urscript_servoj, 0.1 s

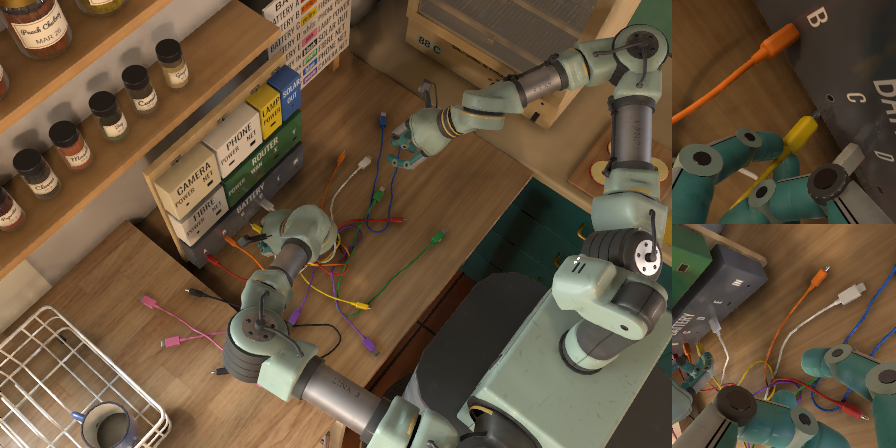R joints 122 61 -125 127 -128 53 38, 521 -238 190, 58 28 -76, -69 -33 -64, 32, tips 0 28 102, 19 11 146, -19 11 147. L joints 93 14 -113 90 -147 74 70, 638 36 54, 57 -1 -82, 82 -2 57, 15, tips 0 -28 101, 8 -4 145, -8 -3 146. Torso joints 384. Base. Camera 148 435 1333, 27 -36 -89, -77 -64 2
servoj([2.1232, 1.0577, -2.1878, 2.2172, -2.2314, 0.9243, 0.6602]) # right
rq_move(198) # right
set_thumb([0.000, 0.028, 0.102]) # right
set_index([0.019, 0.011, 0.146]) # right
set_middle([-0.019, 0.011, 0.147]) # right
servoj([1.6202, 0.2489, -1.9704, 1.5761, -2.5573, 1.2961, 1.2147]) # left
rq_move(228) # left
set_thumb([0.000, -0.028, 0.101]) # left
set_index([0.008, -0.004, 0.145]) # left
set_middle([-0.008, -0.003, 0.146]) # left
set_torso([0.384])
set_base([0.000, 0.000, 0.0000])

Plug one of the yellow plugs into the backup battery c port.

set_thumb([0.000, 0.028, 0.103]) # right
set_index([0.019, 0.010, 0.146]) # right
set_middle([-0.018, 0.010, 0.147]) # right
servoj([1.6162, 0.2446, -1.9709, 1.5596, -2.5590, 1.3055, 1.2240]) # left
rq_move(255) # left
set_index([-0.002, -0.003, 0.140]) # left
set_middle([0.003, -0.002, 0.140]) # left
set_base([0.000, 0.000, 0.0001])
